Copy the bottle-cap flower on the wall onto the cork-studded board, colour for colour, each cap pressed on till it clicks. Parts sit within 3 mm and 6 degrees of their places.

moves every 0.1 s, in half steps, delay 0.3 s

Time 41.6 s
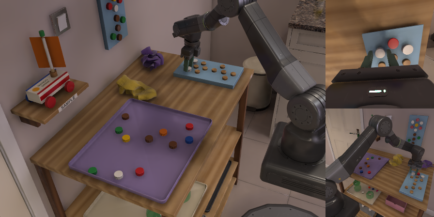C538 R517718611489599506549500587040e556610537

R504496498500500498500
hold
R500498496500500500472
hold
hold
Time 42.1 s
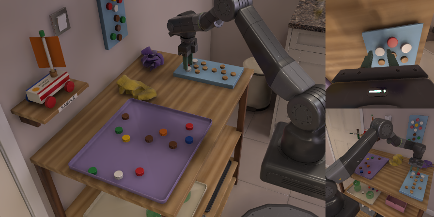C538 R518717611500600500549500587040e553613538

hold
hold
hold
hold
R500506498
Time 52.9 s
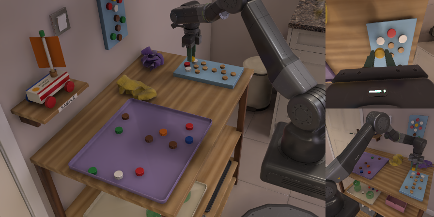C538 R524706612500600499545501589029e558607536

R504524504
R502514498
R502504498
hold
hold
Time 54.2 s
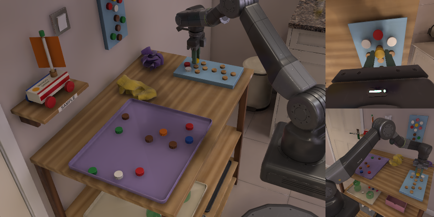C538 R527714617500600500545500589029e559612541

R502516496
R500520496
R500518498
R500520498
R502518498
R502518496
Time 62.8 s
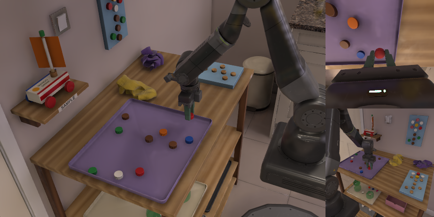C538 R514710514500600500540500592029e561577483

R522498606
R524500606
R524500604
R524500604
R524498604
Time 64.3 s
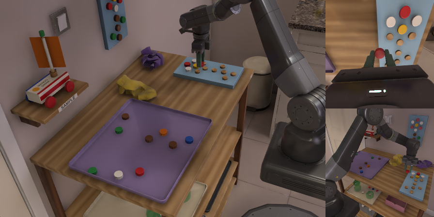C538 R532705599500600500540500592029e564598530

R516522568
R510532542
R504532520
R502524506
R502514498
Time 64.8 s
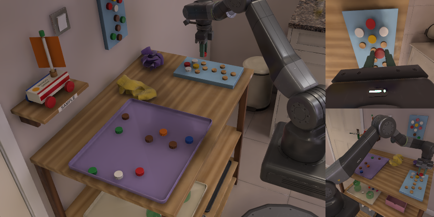C538 R537708621500600499540500592029e564610542

hold
hold
hold
hold
hold
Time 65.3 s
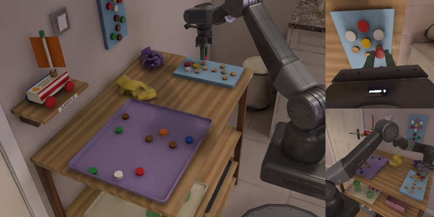C538 R537714624500600500540500592029e563614545

R500498496
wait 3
R500506496
R500516496
R500520498
R502520498
R502518498
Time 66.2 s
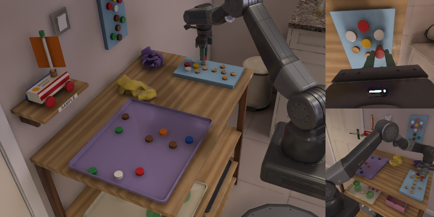C538 R537716624500600500540500592029e563615545

R502516498
R502516498
R500518498
R502514498
R502520496
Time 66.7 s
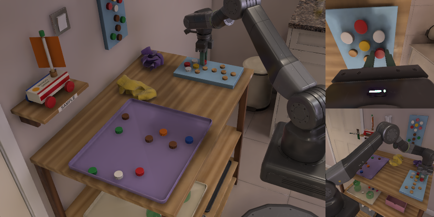C538 R537721624500600500540500592029e562617547

hold
R502516498
R502508498
R502500496
R502498496
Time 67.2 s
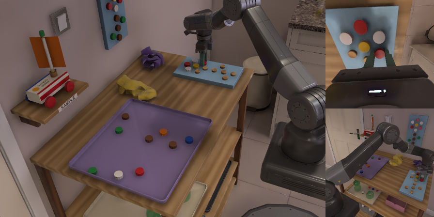C538 R537722624500600500540500592029e562618547

hold
hold
R502498498500500500515
hold
hold
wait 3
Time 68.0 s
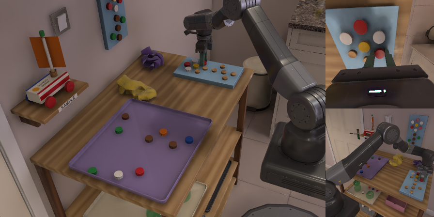C538 R537722624500600500540500592029e562617547

R500486496
R500468496
R496448488
R490430476
R482432450500502500500
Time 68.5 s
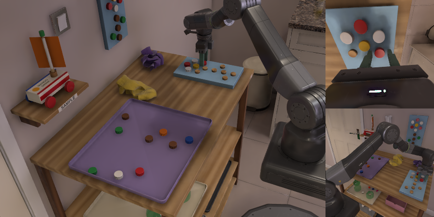C538 R537719624500600500540500592044e563616546

R470450420
R460472400
R458488394500502500500
R458496394
R458498394
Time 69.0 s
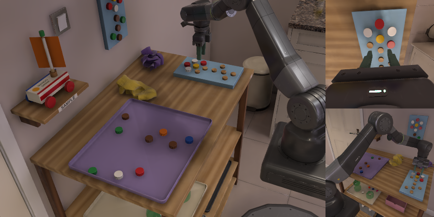C538 R531705608500600500541500591044e562601533

R458498392498502500500
R458498392
R458498392
R460498394500502500500
R460498394
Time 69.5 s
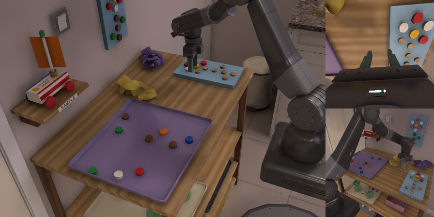C538 R519705580500600500542500591044e559591516

R458500394
R458498394
R458498394500502500500
R460498394
R460500394498502500500
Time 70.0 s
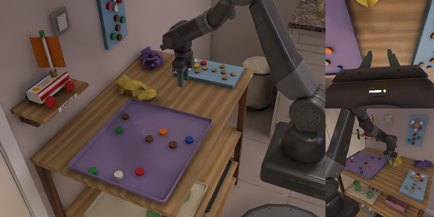C538 R507705551500600500543500590044e555585500

R458498394498502502500
R458498394
R458498394500502500500
R460500396
R460500396
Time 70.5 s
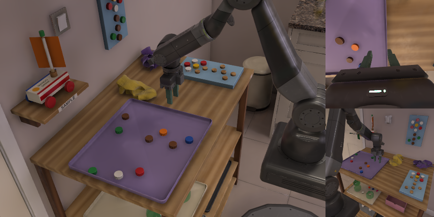C538 R495705522500600500545500589044e552582486

R460498396498502502500
R458498396
R458498396
R460500394500502500500
R460498394
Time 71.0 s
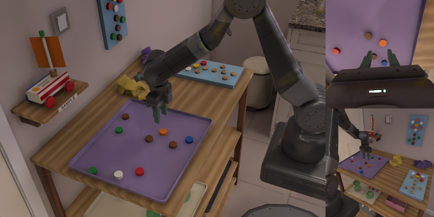C538 R484705494500600500546500589044e548583472

R460500396
R460502398498502500500
R462516406
R470536422
R480548448
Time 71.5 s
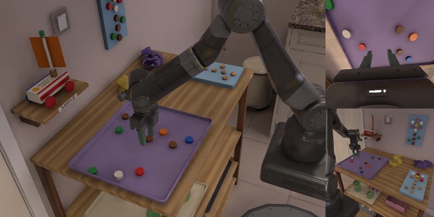C538 R472705465501600501548499588044e543587458

R492550474498502502500
R498540492
R502528500
R502516500
hold
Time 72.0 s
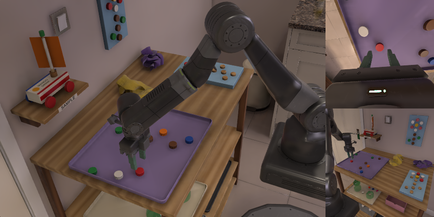C538 R467717453500600500549500587044e535595451

hold
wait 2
R502498502
R504498504
hold
hold
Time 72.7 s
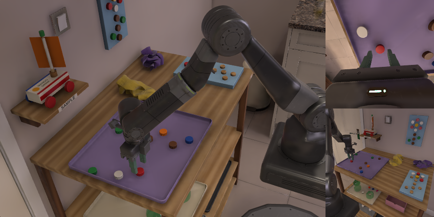C538 R467719453500600500549500587044e534596450

R502498502
hold
R502500502
R502510500
R502522500
R502526500
R504522500
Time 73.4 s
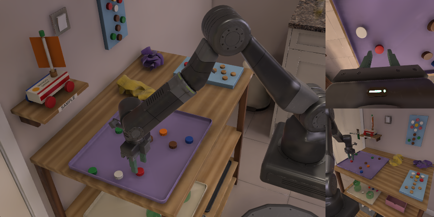C538 R467720453500600500549500587044e533596451

R504516500
R502510502
hold
hold
hold
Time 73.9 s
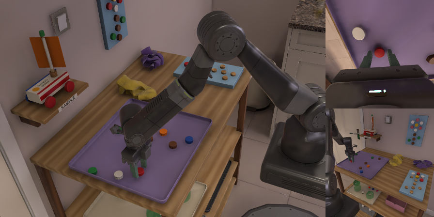C538 R467726453500600500549500587044e531599450

R502498500500500500460
R502498500500500500460
R502498500500500500460
R504498500500500500461
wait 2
R502488502
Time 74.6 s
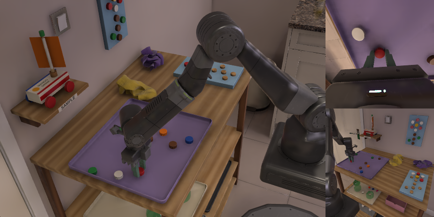C538 R467726453500600500549500587029e531600450

R502470502
R502448504
R504428508
R512420528
R524428556
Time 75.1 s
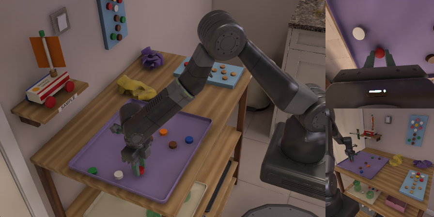C538 R467722453500600500549500587029e533596451

R534448578
R540474594
R542492600
R542498602
R542498602
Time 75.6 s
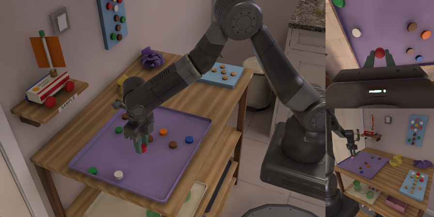C538 R472705467500600499549501587029e544586460

R544500602
R544500600
R542498600
R542498602
R542498602
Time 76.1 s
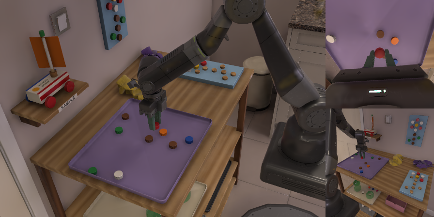C538 R483705494500600499549501587029e548583473

R542498600
R542498600
R542500600
R542500600
R542500600
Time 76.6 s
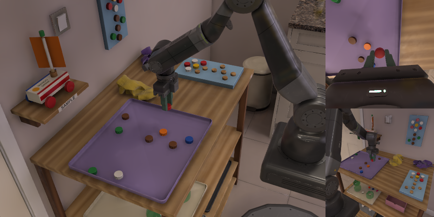C538 R494705522500600499549501587029e552583487

R542498600
R542498600
R540498600
R540498600
R542498600
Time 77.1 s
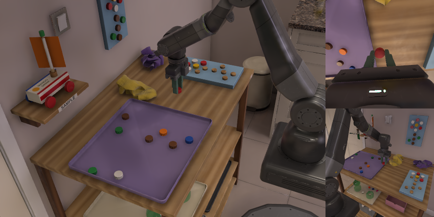C538 R506705549500600499549501587029e555585501

R542500600
R542500598
R540500598
R540498598
R540504594
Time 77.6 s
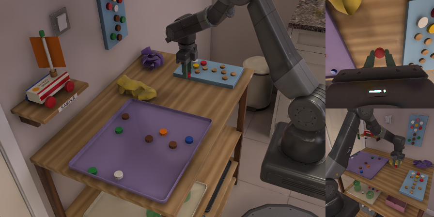C538 R516705577500600499549501587029e558591517

R536514584
R528524564
R516532540
R508532518
R504524504
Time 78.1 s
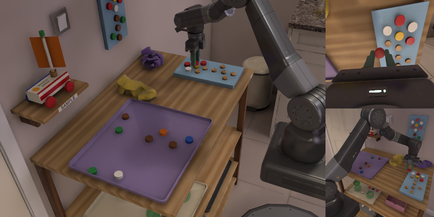C538 R527707602500600499549501587029e560601531

R502514498
hold
hold
hold
hold
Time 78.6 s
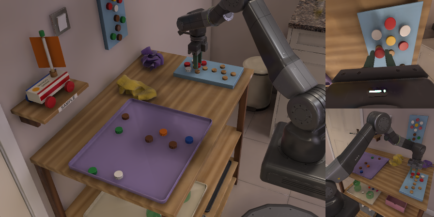C538 R528714606500600500549500587029e559605535

hold
R500498496
R500498494
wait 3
R500508498
R500516498
R500520498
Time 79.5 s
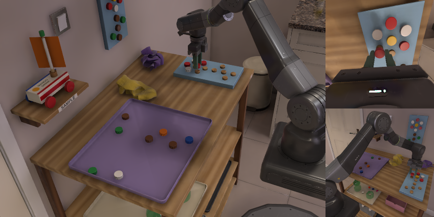C538 R528714606500600500549500587029e559605534

R500520496
R500520496
R500518498
R502516498
R502514498
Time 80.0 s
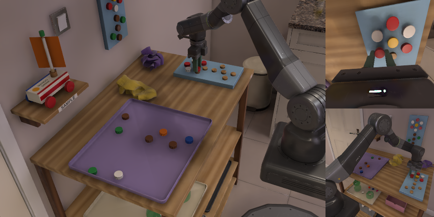C538 R528720605500600500549500587029e558607536

R500516498
R500520498
hold
R500518498
R500510498
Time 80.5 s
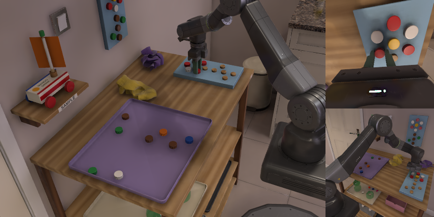C538 R528722605500600500549500587029e557609537

R500502498
R500500498
hold
hold
R500500498500500500515
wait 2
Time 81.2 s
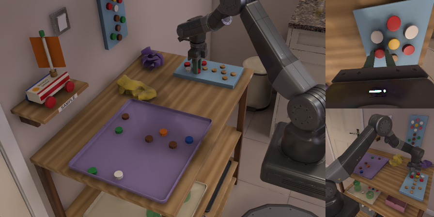C538 R528722605500600500549500587029e558608536

hold
hold
hold
R502488496
R500470496
R496450490500504502500
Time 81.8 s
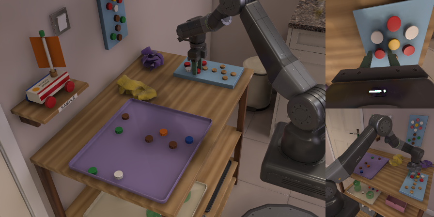C538 R528722606501600500549500587044e558608537

R490432480500506500500
R480432456500508500500
R466448430500510500500
R458470412500510500500
R454486404500510500500
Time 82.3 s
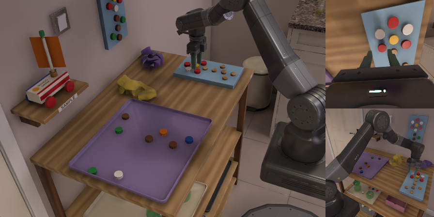C538 R525709601500600500552500585044e559600530

R454496402500512500500
R452498402500512500500
R452498402500510500500
R452498402500510500500
R454500402498510500500
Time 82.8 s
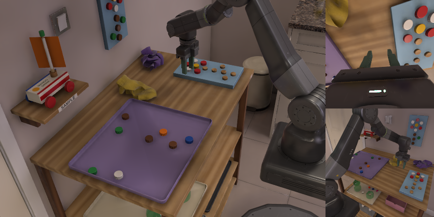C538 R513705576500600500561500579044e556591514

R452498402498510500500
R452498402500510500500
R454498402500510500500
R454498404500510502500
R452500404500512502500
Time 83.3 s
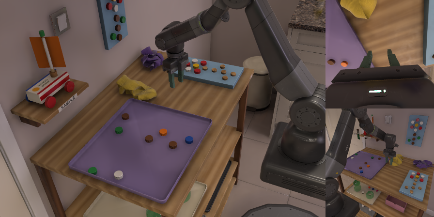C538 R500705550501600500568499573044e551587500

R452500402498512500500
R454498402498510500500
R454498404500510500500
R454498404500510500500
R452500404498510502500
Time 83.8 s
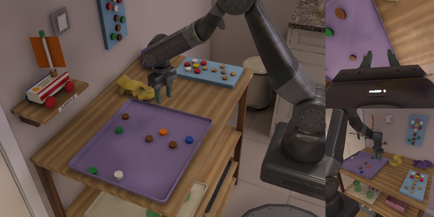C538 R486705524500600500575500566044e547586486

R452500404498510502500
R454498404500510500500
R454498404500510500500
R452498404500510502500
R454498406498510502500
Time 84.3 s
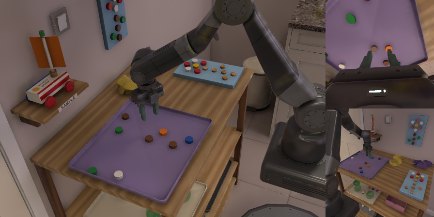C538 R473705498501600500581499558044e541588473

R454498406498510500500
R454498404500512500500
R454502404500512500500
R454504406498510500500
R458518416498510502500
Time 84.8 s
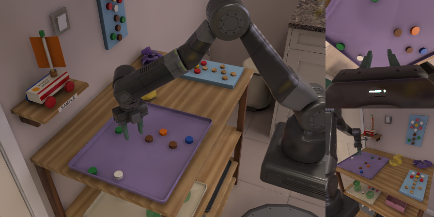C538 R460705471500600500587499549044e535593461

R468538432500510502500
R480550454500510500500
R490548478500510500500
R496538492498508502500
R502526498
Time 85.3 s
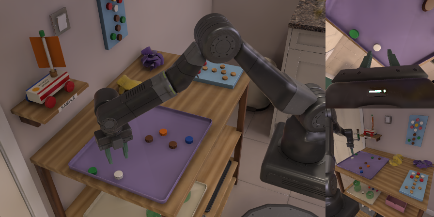C538 R449712451501600500591499541044e527603450

R504516502
R502506502
hold
hold
hold
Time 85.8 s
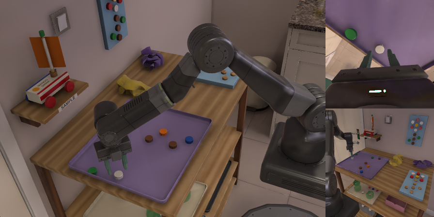C538 R449720450500600500593500537044e525607449

hold
hold
R504498504
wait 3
R502510500
R504520500
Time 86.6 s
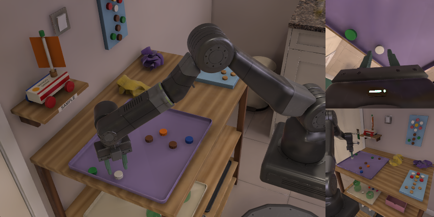C538 R449719450500600500593500538044e525607449

R504524500
R504522502
R502518502
R502510502
R502504500
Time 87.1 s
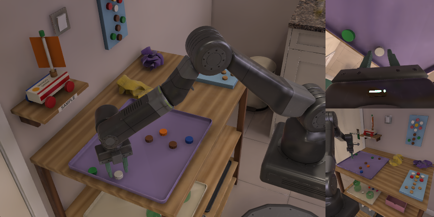C538 R449724450500600500593500538044e523609449

hold
hold
hold
R502496502500502500460
R502496502500502500460
R502498500500500500460
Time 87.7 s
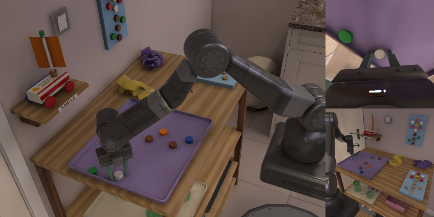C538 R449726450500600500593500538044e522610449

hold
R502498500500500500463
hold
R504488502
R504470502
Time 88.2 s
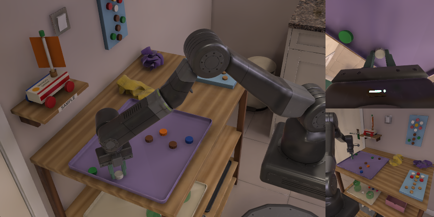C538 R449726450500600500593500537029e522610449

R504444504500496502500
R506424510500492500500
R518418528500490500500
R534428556500490500500
R546450582500490500500
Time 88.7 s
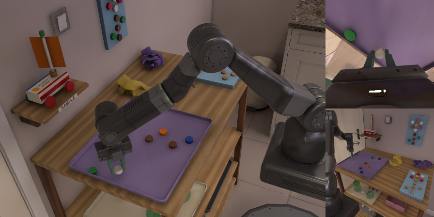C538 R449716451500600500592500540029e526604450

R552476596500488498500
R556494600500488498500
R556498600502490500500
R558498600502490500500
R558498600500488500500
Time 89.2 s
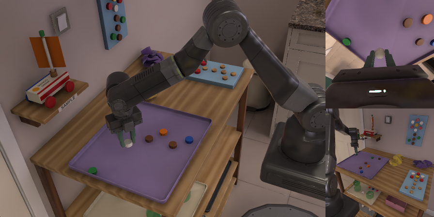C538 R461705472500600499587500549029e536593461

R558498600500488500500
R556498600500488500500
R556498600502490500500
R556500600502490500500
R556500600500488500500
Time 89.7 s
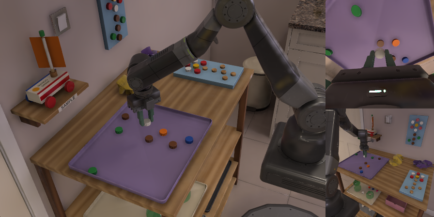C538 R474705497500600499582500557029e542588472

R556498600500488500500
R556498598502488500500
R558498598502490500500
R556498598500490500500
R556498600500488500500
